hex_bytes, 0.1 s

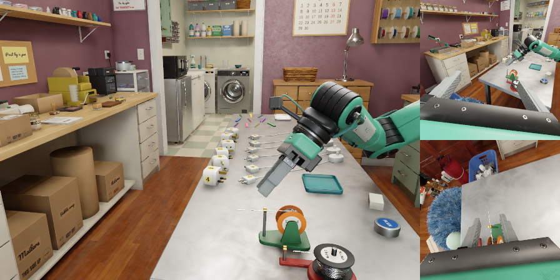R 104 256 544, -64 75 -14, 10 27 96, 37. L 192 76 69, -44 11 89, 88 23 41, 110. Camera 363, 0 28 96, 100 1 0

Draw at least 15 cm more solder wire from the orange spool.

7FE7F18A2808817800B9D800800800800800800000
